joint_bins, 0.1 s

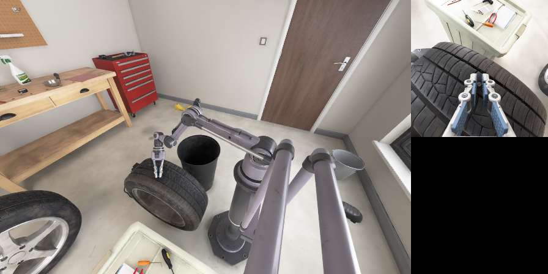R joints 6 82 143 36 109 53, 515 78 674, -27 58 -77, 81 57 14, 9. Camera 37 403 1396, 33 -69 -64, -90 -43 0

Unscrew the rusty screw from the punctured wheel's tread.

128 129 128 128 128 128 23
